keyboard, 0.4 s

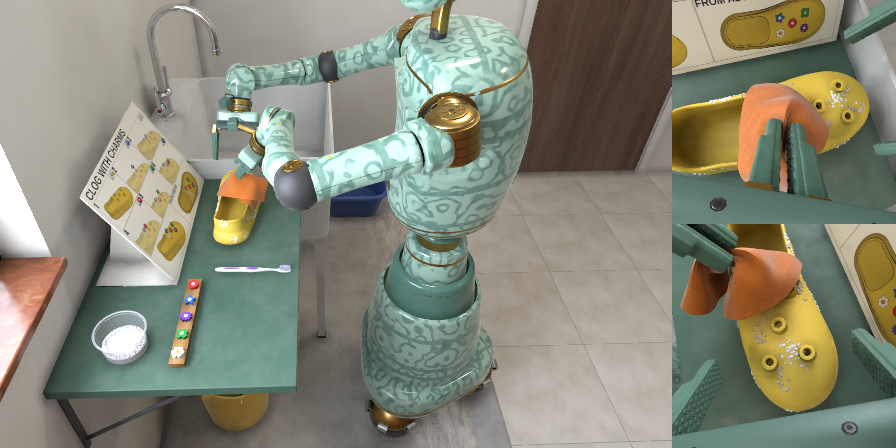R -268 815 1258, -5 80 -60, -100 0 8, 110. L -241 796 1155, -52 81 26, 44 -1 90, 7. Base. Camera 939, 0 64 77, 100 0 0

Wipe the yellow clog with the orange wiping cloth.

R> a1 f39 s11 L> a10 f13 w2
